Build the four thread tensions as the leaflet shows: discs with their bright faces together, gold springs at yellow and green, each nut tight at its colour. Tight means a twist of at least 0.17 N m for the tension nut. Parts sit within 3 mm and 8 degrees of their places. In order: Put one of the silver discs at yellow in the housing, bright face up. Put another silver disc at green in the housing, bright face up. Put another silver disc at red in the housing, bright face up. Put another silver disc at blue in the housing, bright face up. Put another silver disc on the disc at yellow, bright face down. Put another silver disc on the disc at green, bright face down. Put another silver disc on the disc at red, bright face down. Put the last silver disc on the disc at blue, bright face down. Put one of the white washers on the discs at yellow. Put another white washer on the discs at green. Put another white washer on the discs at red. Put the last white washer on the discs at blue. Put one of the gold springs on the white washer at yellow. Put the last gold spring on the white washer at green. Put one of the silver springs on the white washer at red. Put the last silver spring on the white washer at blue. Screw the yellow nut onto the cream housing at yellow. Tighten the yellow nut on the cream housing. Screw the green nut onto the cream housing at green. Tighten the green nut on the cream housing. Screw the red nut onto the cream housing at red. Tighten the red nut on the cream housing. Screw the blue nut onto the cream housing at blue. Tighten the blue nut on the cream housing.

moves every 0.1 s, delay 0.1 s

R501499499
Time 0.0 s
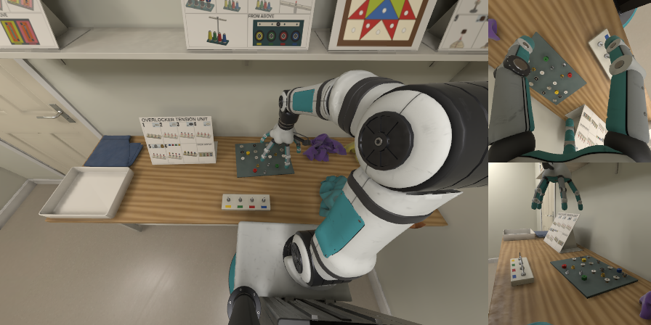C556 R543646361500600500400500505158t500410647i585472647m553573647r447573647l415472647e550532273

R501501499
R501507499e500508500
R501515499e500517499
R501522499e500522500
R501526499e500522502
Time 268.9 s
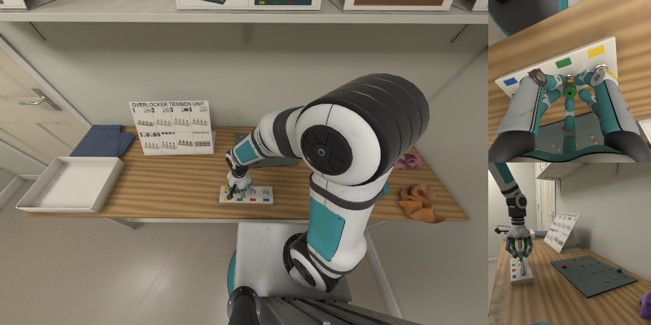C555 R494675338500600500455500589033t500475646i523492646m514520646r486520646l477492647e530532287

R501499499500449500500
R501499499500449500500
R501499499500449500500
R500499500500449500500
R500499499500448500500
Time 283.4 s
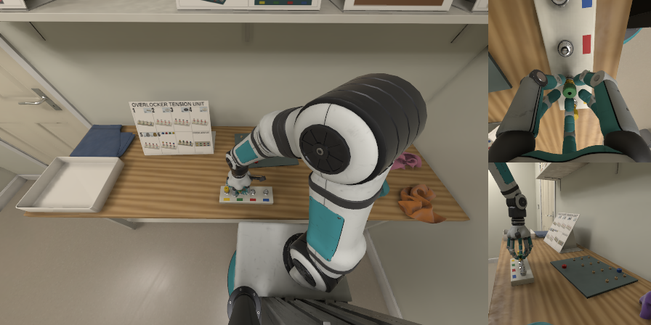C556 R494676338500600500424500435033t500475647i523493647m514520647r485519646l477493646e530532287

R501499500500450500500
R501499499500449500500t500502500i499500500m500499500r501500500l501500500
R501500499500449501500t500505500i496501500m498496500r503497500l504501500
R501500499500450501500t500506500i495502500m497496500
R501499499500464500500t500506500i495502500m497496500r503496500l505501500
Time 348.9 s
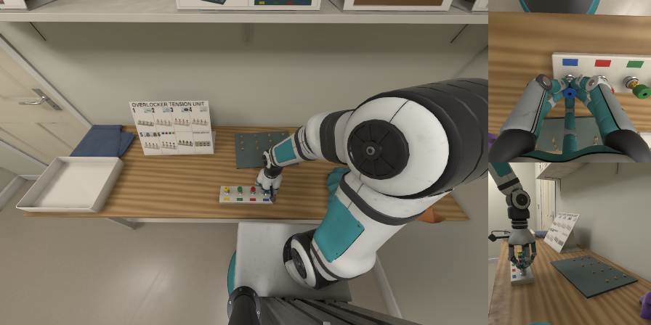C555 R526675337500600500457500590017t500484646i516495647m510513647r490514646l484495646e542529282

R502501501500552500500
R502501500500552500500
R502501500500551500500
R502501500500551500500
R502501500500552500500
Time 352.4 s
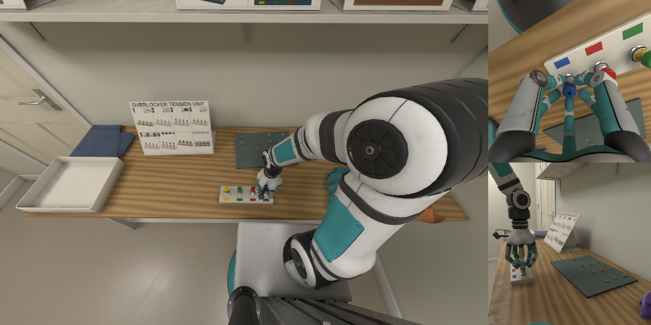C556 R526675337500600501463500593033t500476647i523493647m514520647r485519647l477493646e542529281

R501499500500449500500
R501499499500449500500
R501499499500448500500
R501499499500448501500
R501499499500449501500
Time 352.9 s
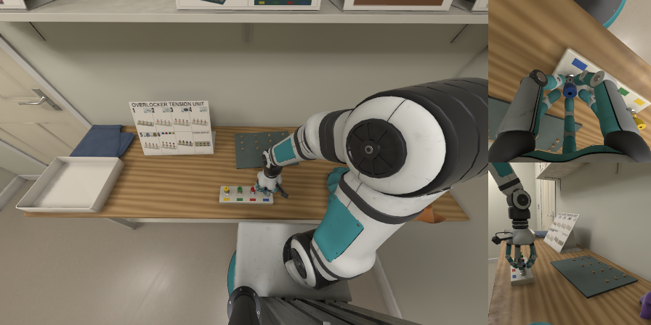C555 R526675337500600500402500520033t500476647i523493647m514520647r485519647l477493646e542529281

R501500499500449500500
R501500500500448500500
R501499500500448500500
R501499499501449500500
R501499499501449500500t500501500i499500500m499499500r501500500
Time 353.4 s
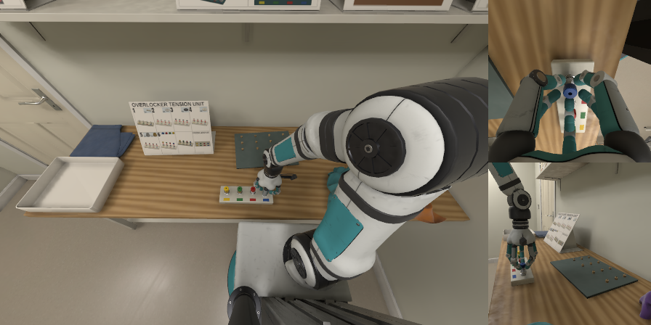C556 R526675337500600500429500429033t500476647i523493647m514520647r485519647l477493646e542529281

R501499499500449500500t500505500i495501500m497496500r503497500l503501500
R501499500500449500500t500505500m497495500r503496500l504501500
R501499500500462500500t500505500i494502500m497495500r503496500l504501500
R501499499500483500500t500505500i494502499m497495499r503496500l504501500
Rt500505500i494502499m496495499r503496500l504501500
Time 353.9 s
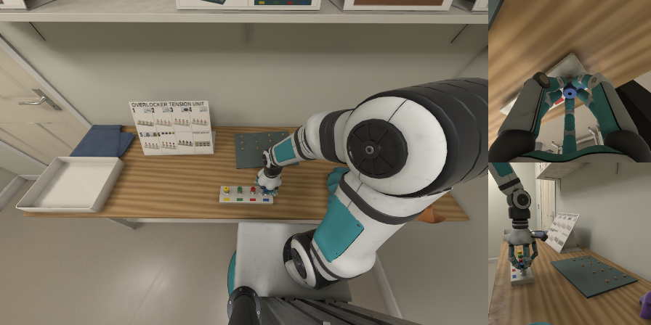C556 R526675337500600500504500400022t500481647i518494647m511516647r488516647l480494646e542529281

Rt500501499i499501499m499499499r503496499l504501500
Rt500500499r500499499l505502500
R501500500500514501500t500505498i495502497m497495497r503496497l503501498
R501500500500535501500t500509497i489504495m493490495r506492495l507503496
R501500499500548500500t500510496i487505494m491489494r507489494l509503494
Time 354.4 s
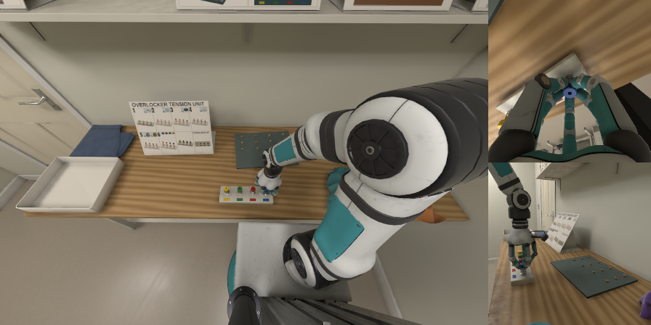C555 R526675337499600500480500402019t500483647i516494647m511514647r490515647l483495646e542529281

R501499499500552500500i487505493m491488493r507488493l511502494
R501499499500552500500t500511494i485505492m490487491r509487492l513503493
R501500500500552500500t500512493i484506491m489486490r510486491l514504492
R501500500500552500500
R500499500500552500500t500512494r509486491
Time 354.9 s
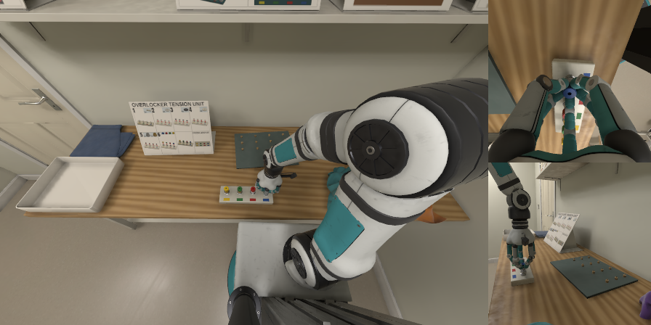C555 R526675337500600500407500463017t500484647i515495647m510513647r490514647l484495646e542529281

R500499500500552500500l514503492
R501499500500552500500
R501499500500552500500
R501499500500552500500
R501499500500552500500
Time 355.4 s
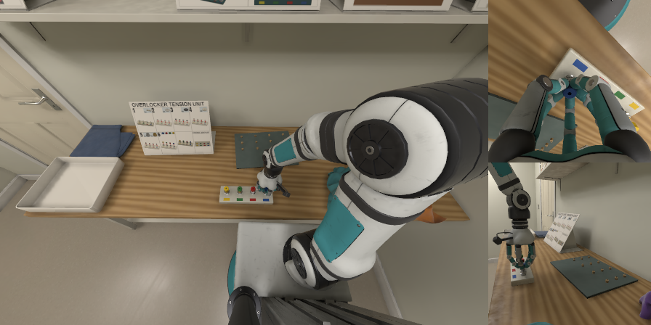C555 R526675337500600500413500550017t500484647i515494647m510513647r490514647l484495646e542529281

R501500500501552500500
R501500500501552500500
R501499500500551501500
R501499500500551501500
R501499500500552500500
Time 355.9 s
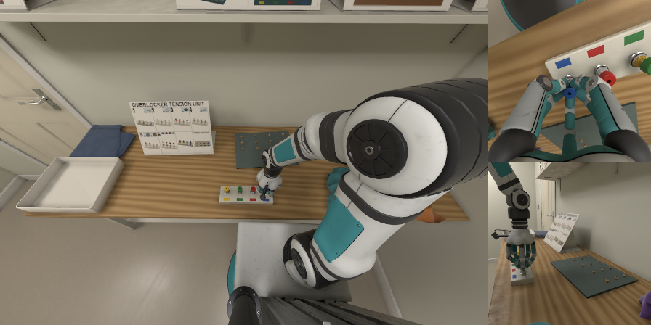C555 R526675337500600500494500600017t500484647i515494647m510513647r490514647l484494646e542529281

R501499500500552500500
R501500500500552500500
R501499500500552500500
R501499500500552500500
R502500500500552500500
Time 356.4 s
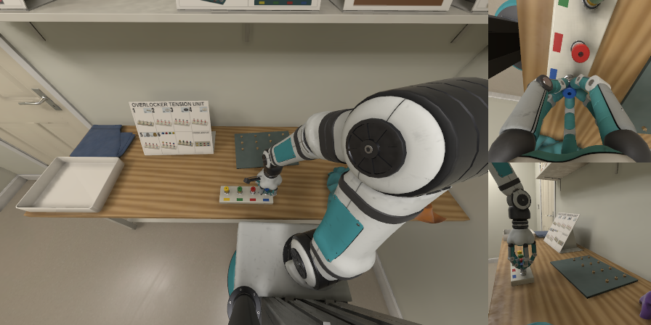C555 R526675337500600500580500560017t500484647i515494647m510513647r490514647l484494646e542529282

R502499500500552500500i485507491m489487491l514504492
R501499499500552500500
R501500499500552500500
R501499499500552500500
R501499499500552499500
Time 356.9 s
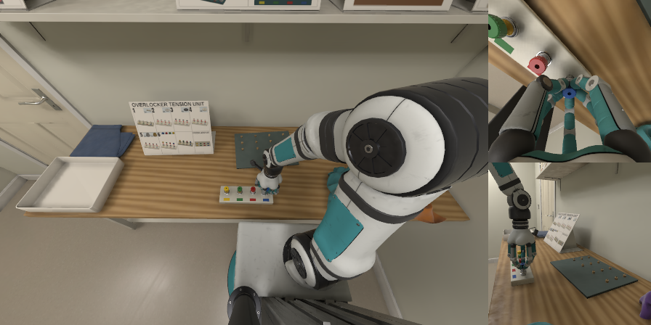C555 R526675337500600500594500465017t500484647i515495647m509514647r490514647l484494646e542529282

R501500499500551499500
R501499499500545500500t500508496i490504494m493491494r506491495l509503495
R501499499500525500500t500502499i498501499m498498499r501498499l502501499
R501500499500506500500t500499500i501500500m500501500r499500500l499500500
R501500499500498500500
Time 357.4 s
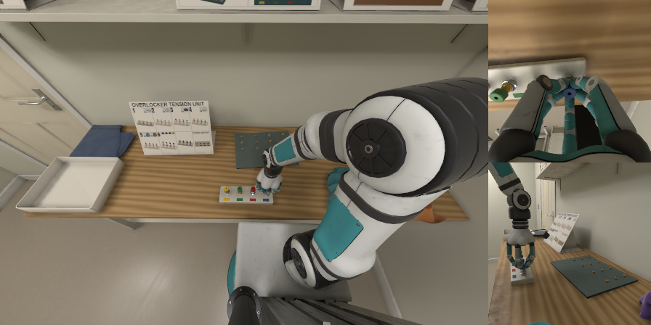C556 R526675337500600500548500412019t500483647i516495647m510514647r489515647l483494646e542529282

R501500499500491500500t500499500m500500499r500500499l499499500
R501500499500472500500t500499500i501500500m501501500r500501500
R501500499500455500500t500496500i503499500m502503500r498503500l497499500
R501499500500449501500t500492499i507497499m505506500r496506500l493498500
R501499500500449501500t500494499m504504499l494499500
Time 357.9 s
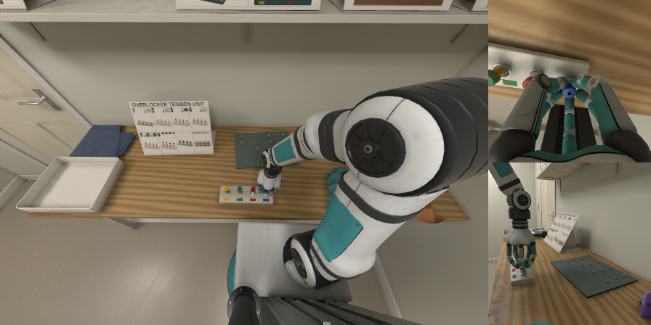C556 R526676337500600500589500455027t500478647i520494647m512518647r487518647l479493646e542529282

R501499500500449500500t500497499i504499499r498502499l497499500
R501499499500448500500i501500500
R501499499500448500500t500501500r501500500l501500500
R501500499500449500500
R501500500500449500500
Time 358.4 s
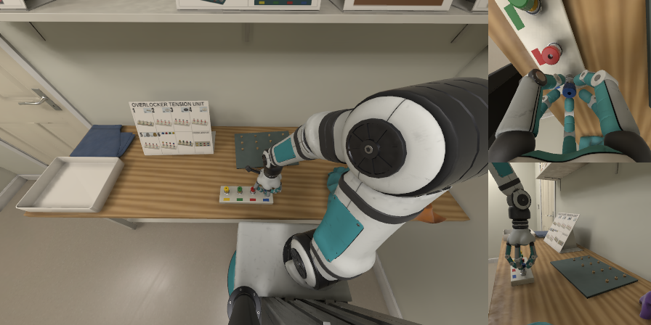C556 R526675337501600500592499540033t500475646i523493646m515520646r485520646l476492646e542529282

R501499500500449500500
R501499499500448500500
R501499499500448500500
R501499500500449501500
R501499500500449500500
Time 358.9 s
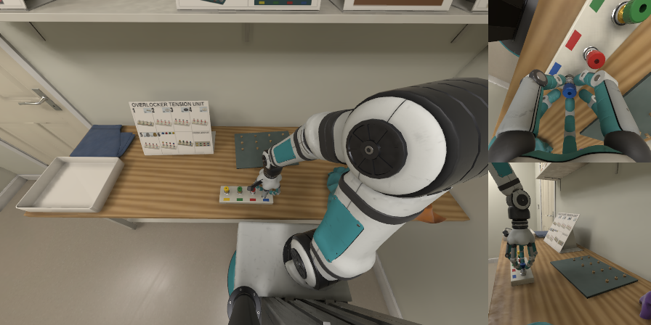C555 R526675337500600500517500599033t500476647i523493646m515520646r486520647l477492646e542529281

R501500499500449500500
R501500499500448500500
R501499500500448500500
R501499500500449500500
R501499499500449500500
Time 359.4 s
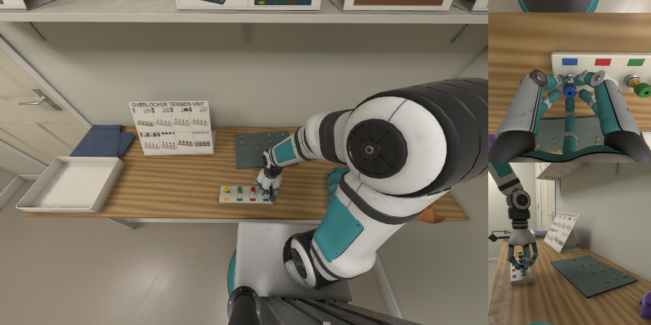C555 R526675337500600500427500569033t500476647i523493646m515520646r486520647l477492646e542529281

R501500499500448500500
R501500499500448500500
R501499500500449500500
R501499499500449500500
R501499499500449500500
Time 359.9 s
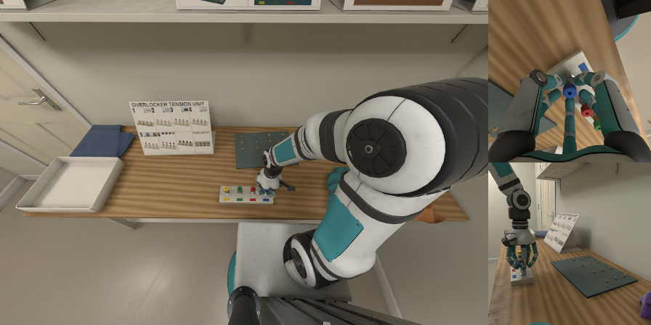C555 R526675337500600500403500477033t500476647i523493646m515520646r486520647l477492646e542529282

R501499499500448500500
R501499500500448500500
R501500500500449500500t500501500m499500500r500499500l501501500
R501500499500449500500t500505500i496501500m497497500r502496500l504502500
R501499499500450501500
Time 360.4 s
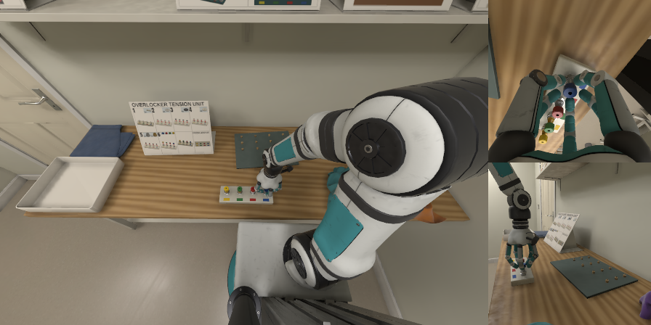C555 R526676337500600499465499406032t500476647i523493646m515520646r486520647l477493646e542529282

R501499499500466501500t500505500i496501500m497496500r503496500l505501500
R502499500501487500500t500505500i496501500m497496500r503496500l505501500
Rt500505500i496501500m497496500r503496500l505501500
R501500499t500505500i496501500m497496500l505502500
R501500499500502500500t500500499i495502500m500500499r500500499l500500499
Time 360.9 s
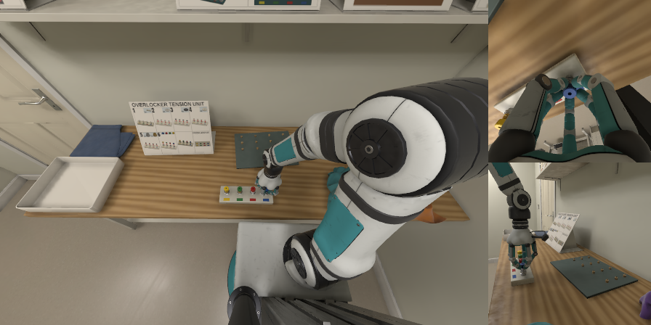C555 R526675337500600500505500400020t500483647i517494647m511515647r489515648l483494647e542529281

R501500499500518500500t500503498i498501499m498497498r502496498l503501498
R501500499500539500500t500507496i493502496m494492495r506491495l509503495
R501500499500549500500t500511495i488504493m491488493r509487493l515505493
R501500499500552501500t500512494i486505491m490487492r510486491l516505491
R501499499500552501500t500512494
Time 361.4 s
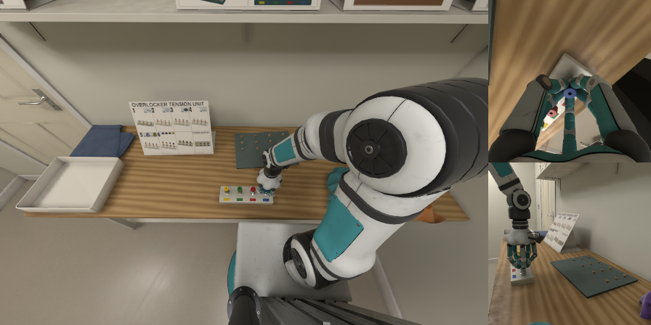C556 R526675337500600500449500414018t500484647i516494646m511514646r490514647l484495647e542529281

R501499499500552500500i486506491m489488491
R501499499500552500500
R500499499500552500500
R500499500500552500500
R500499500500552500500
